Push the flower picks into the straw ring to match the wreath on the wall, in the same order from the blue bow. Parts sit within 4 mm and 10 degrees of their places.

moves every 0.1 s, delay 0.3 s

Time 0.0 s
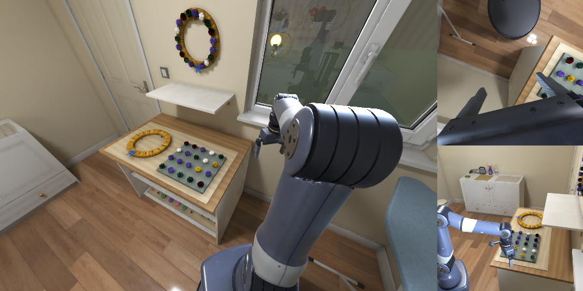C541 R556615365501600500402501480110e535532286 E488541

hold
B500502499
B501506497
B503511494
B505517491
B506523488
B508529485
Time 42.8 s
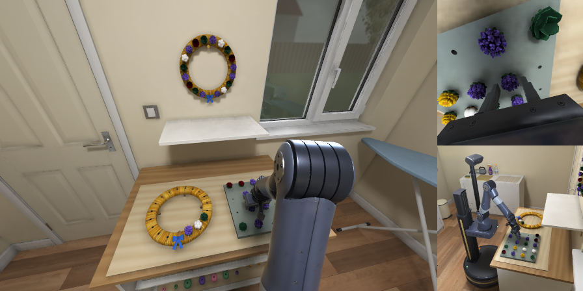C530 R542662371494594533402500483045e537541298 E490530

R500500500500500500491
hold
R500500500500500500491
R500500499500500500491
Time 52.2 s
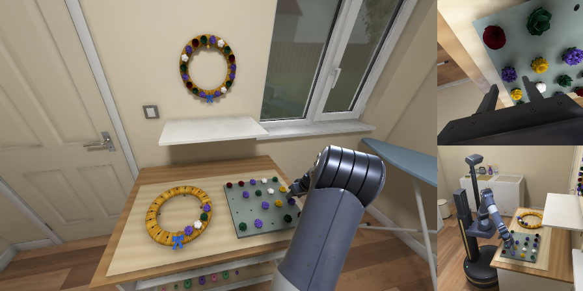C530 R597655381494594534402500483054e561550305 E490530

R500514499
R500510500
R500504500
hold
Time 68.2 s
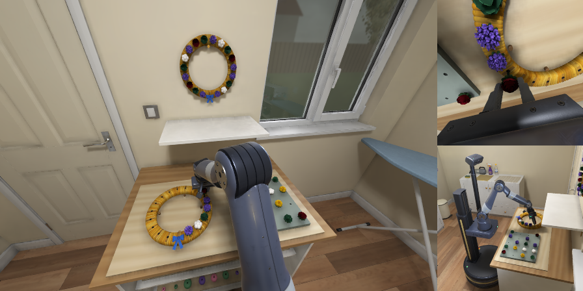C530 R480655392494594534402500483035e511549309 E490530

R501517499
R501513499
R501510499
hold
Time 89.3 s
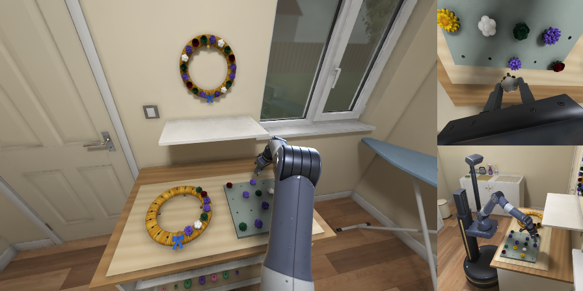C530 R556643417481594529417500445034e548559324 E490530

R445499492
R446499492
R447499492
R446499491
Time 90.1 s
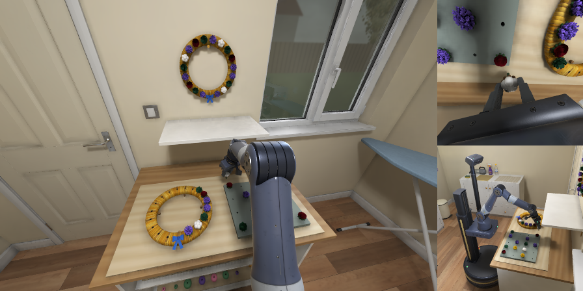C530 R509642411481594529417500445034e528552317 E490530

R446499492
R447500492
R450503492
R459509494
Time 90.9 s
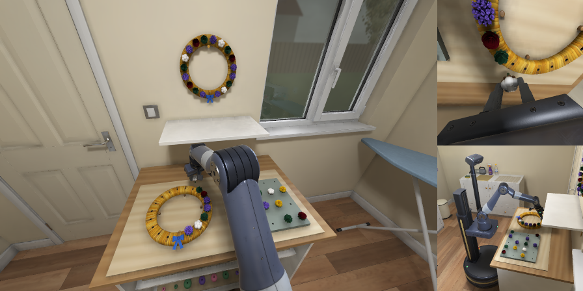C530 R465645405481594529417500445034e509555317 E490530

hold
hold
hold
hold
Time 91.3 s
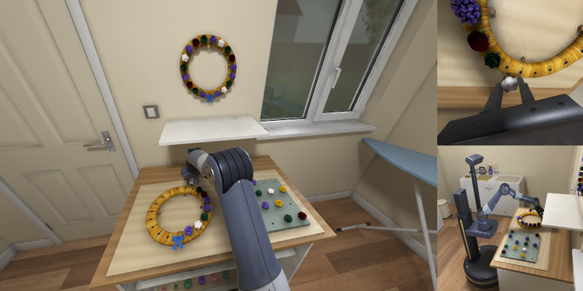C530 R462650405481594529417500445034e506558318 E490530

hold
R502499499
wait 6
R501505500
R501512501
R500514501
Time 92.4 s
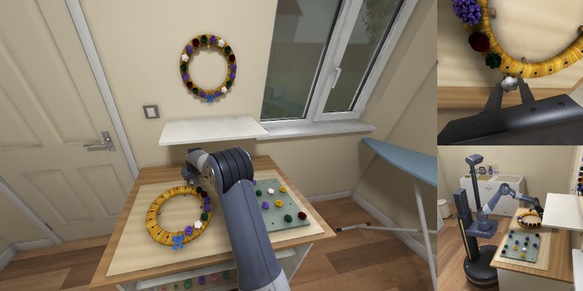C530 R462650405481594529417500445034e506558318 E490530

R500513500
R501512499
R501512499
R501515499
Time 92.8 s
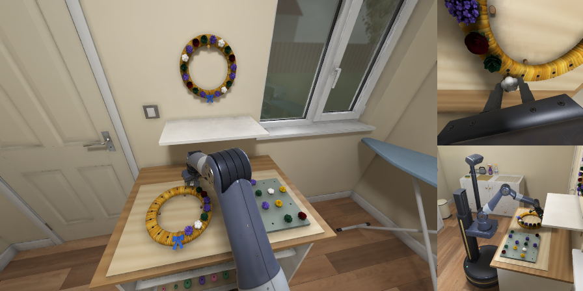C530 R462654405481594529417500444034e505559320 E490530

R501520499
R502522499
R502521498
R502517498
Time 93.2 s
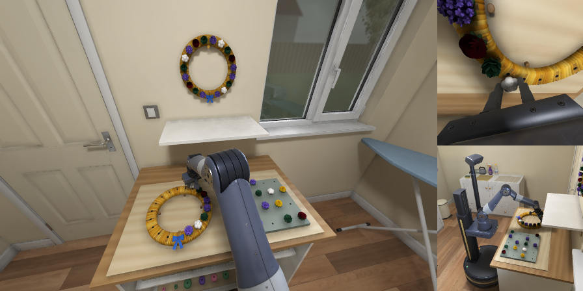C530 R462658406480593530417500444035e504561322 E490530

hold
hold
R501515498
R501518498
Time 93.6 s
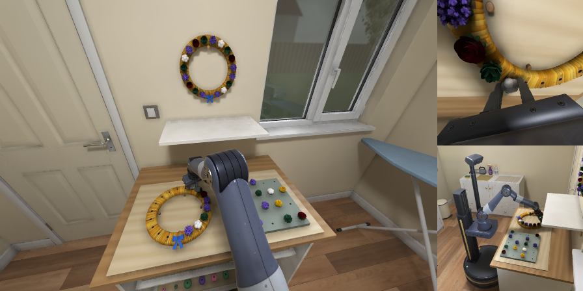C530 R462661406480593530417500444034e504562323 E490530

R501518498
hold
hold
R501506498
R501500498497500499513
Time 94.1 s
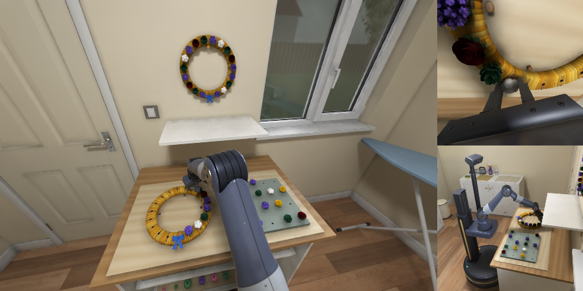C530 R462663406480593531417500444034e503562323 E490530

R501498498
hold
hold
R501498500
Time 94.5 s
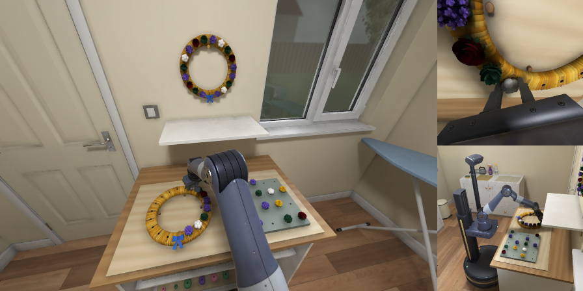C530 R462663405480594529417500445039e504562323 E490530

R501492500
R502485499
R506473499500499500500
R513465501501498500500
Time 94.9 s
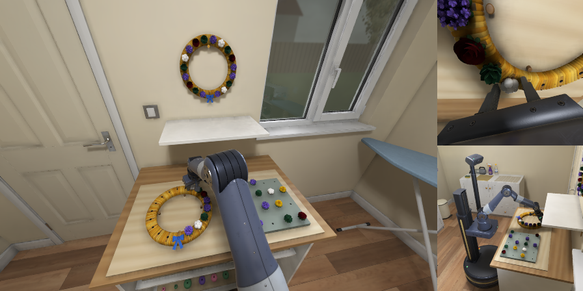C530 R462662405481594528417500444047e504562323 E490530

R530470503500498500500
R545482504500497500507
R554493505500496500500
R555498505500497500500
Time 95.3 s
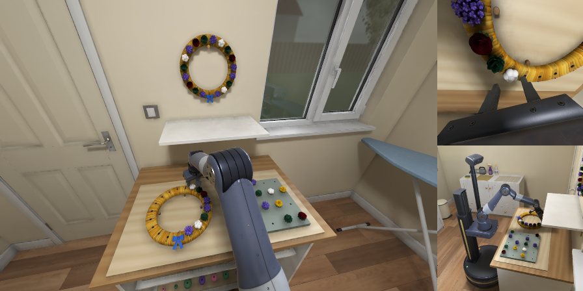C530 R465652406480594528418500443047e507558320 E490530

R556500506500497500500
R554499506500497500500
R555499506500496500500
R554499506500496500500
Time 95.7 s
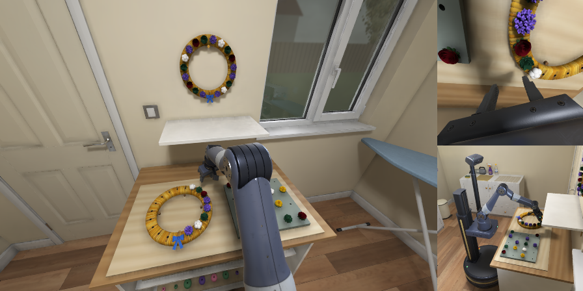C530 R486647408479594527420500440054e517554318 E490530

R556500506500497500500
R555500505500497499500
R555499505500497499500
R554499506501497500500
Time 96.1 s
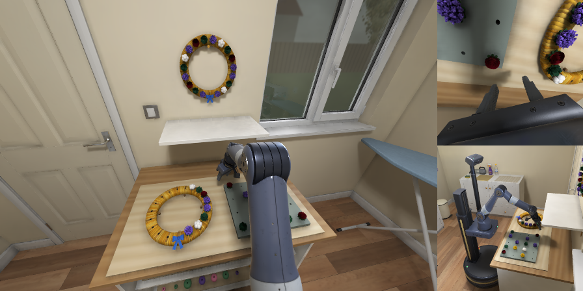C530 R509647411477594526424499435054e528554320 E490530

R555502506501497500500
R552504506500497500500
R544510505500497500500
R530515503500498500500
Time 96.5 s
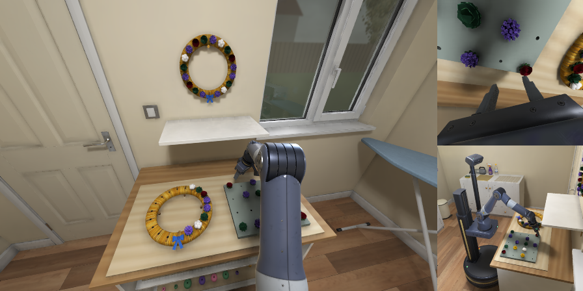C530 R533647413476594525427500432054e538556322 E490530

R517516501500499499500
R507512500
R502506499
R500502499
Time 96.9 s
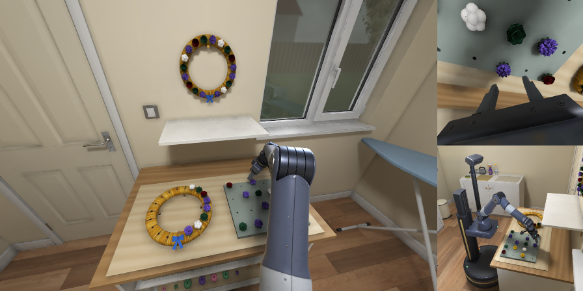C530 R552652415475594524430499429054e547561326 E490530

hold
hold
hold
hold
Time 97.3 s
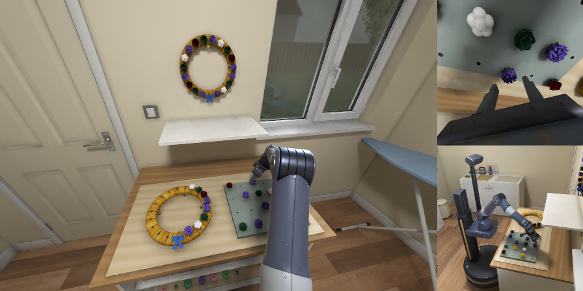C530 R554655415476594524430500428054e548563327 E490530

R499499499
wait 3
R499504500
R499509501
R499513500
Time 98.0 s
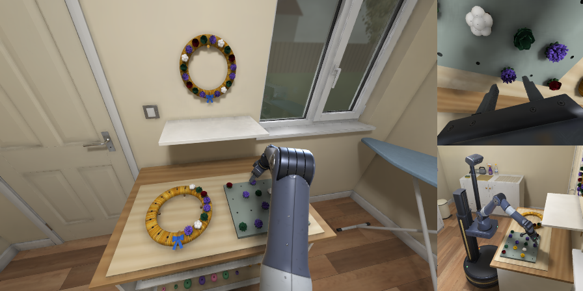C530 R553655415476594524430500428054e548563327 E490530

R500514500500500500491
R500513499
R500510499
R500505499
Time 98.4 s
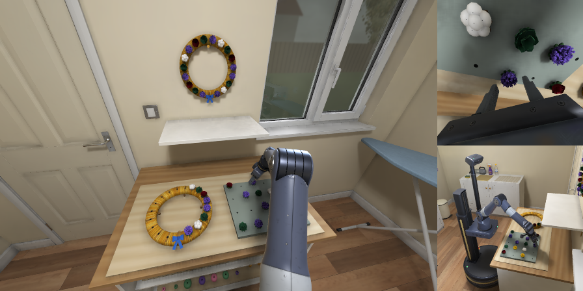C530 R553660416476594524430500428053e548564329 E490530

hold
hold
R500499499501500500460
R500499499501500500460
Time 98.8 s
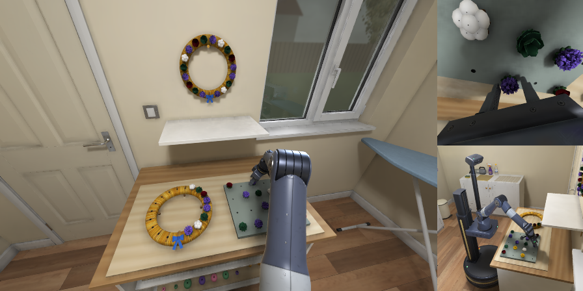C530 R553664416476594523430500428045e548566330 E490530

R500499499500500500460
hold
hold
hold
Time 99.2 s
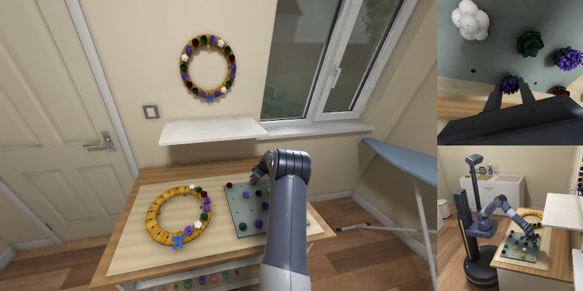C530 R553664416476594524430500428035e548566330 E490530

R500492499
R500483499
R499469499
R495460499
R480459497
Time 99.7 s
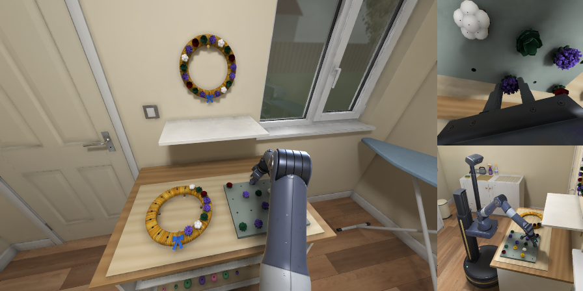C530 R553661416476594524430500428035e548565330 E490530

R464467496
R452480494
R447492494
R444498494
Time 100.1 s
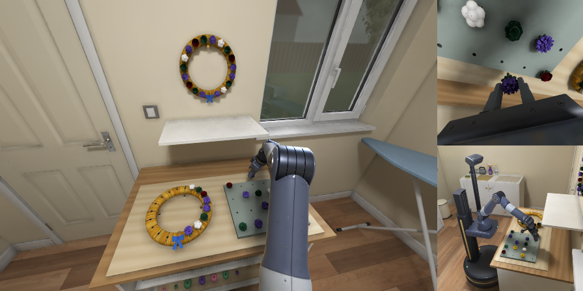C530 R547646415476594524430500428035e545560325 E490530

R444499493
R443499493
R445500494
R445499494
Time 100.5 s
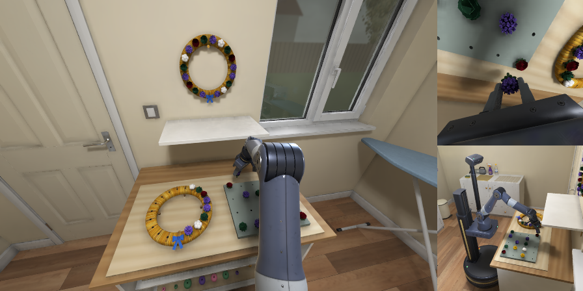C530 R524642413476594524430500429035e535555321 E490530

R445499494
R444499493
R444499493
R445499494
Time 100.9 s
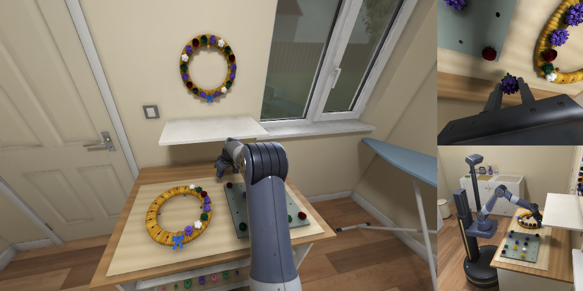C530 R503643411476594524430500429035e525554320 E490530

R444499494
R445500494
R446502494
R456509495
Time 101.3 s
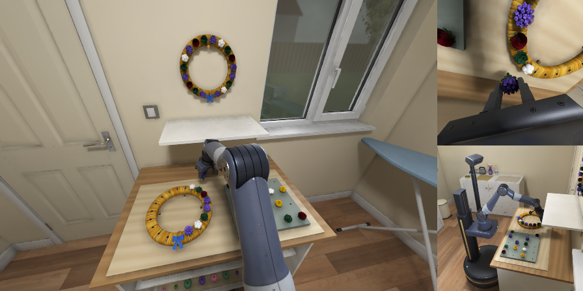C530 R475643409476594524430500428035e515555319 E490530

R468514496
R483514498
R494511499
R500506499
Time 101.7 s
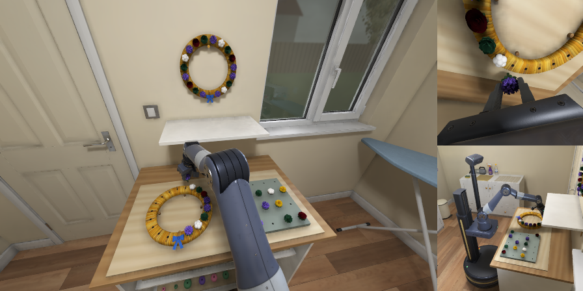C530 R454645407476594524430500429035e504560321 E490530

hold
R501499499
hold
hold
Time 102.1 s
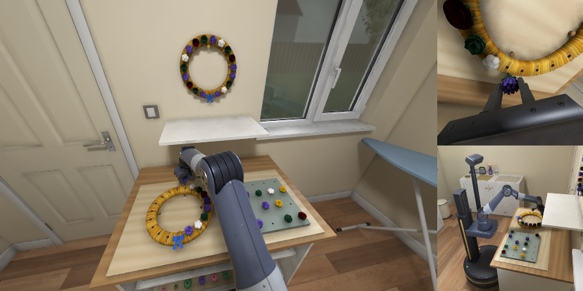C530 R451650407476594524430500428035e501563322 E490530

hold
R502498499
R502498500
hold
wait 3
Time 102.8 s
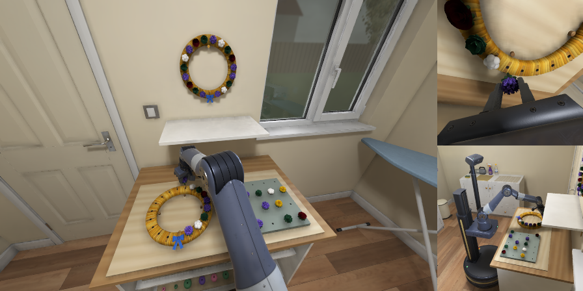C530 R451650407475594524430500428035e501563322 E490530

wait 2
R500506499
R500512499
R500514499
R501512499
R501512499
R501513499
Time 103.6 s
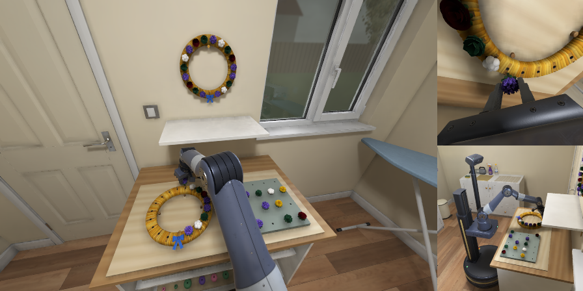C530 R451653407476594524430500428035e501564323 E490530

R501515500
R501519499
R501521499
R501518499
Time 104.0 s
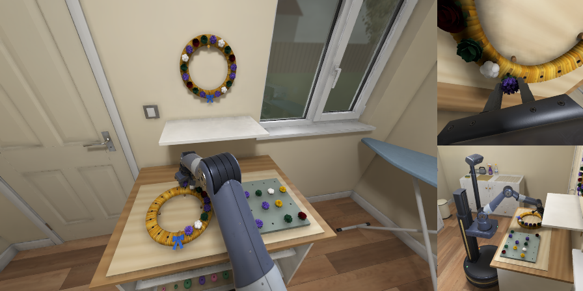C530 R451658407475594524430500428035e500566324 E490530

R501513499
hold
hold
R500505498
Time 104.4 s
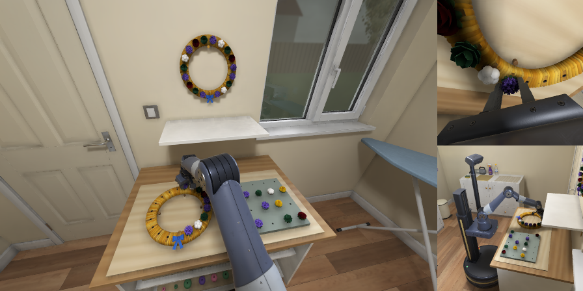C530 R450662408475593525430501428035e499567326 E490530

R500499498498500499512
R501498498
hold
hold
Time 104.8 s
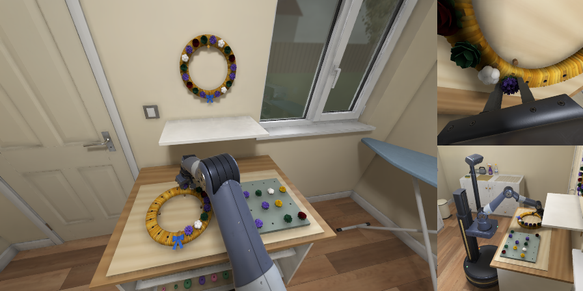C530 R451662407475594525430501428034e499567326 E490530

R500497500
R500491500
R502484499
R509473498500498501500
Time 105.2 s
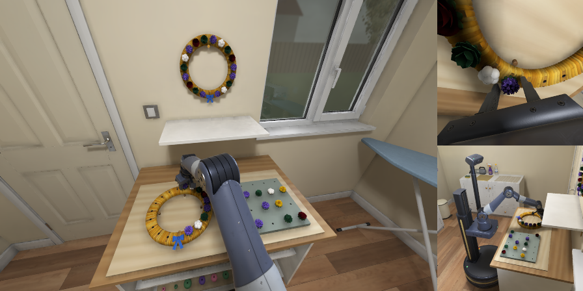C530 R451661407476594524430500428046e499567325 E490530

R518467497501497501500
R534473495501496502500
R548485494501495502508
R556494494501494502500
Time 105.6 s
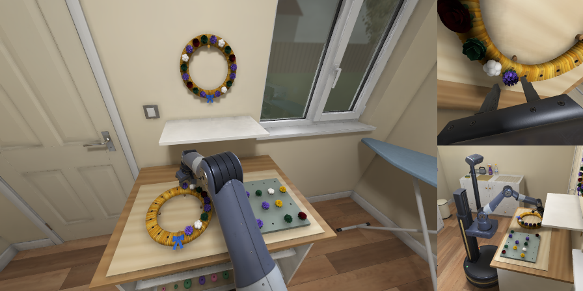C530 R453653407475594524431500427046e501564324 E490530

R556497493501494502500
R555499493501494502500
R556500494502494502500
R555500494502494502500
